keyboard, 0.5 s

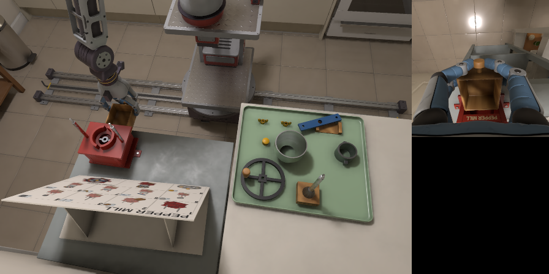R -336 794 547, 1 100 -1, 98 -1 -18, 14, tips 19 -17 145, 18 13 145, -18 43 146, -18 -46 146. Base. Camera 832, -6 88 46, 100 7 0

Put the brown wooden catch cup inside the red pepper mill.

> a2 s7 k1 x14
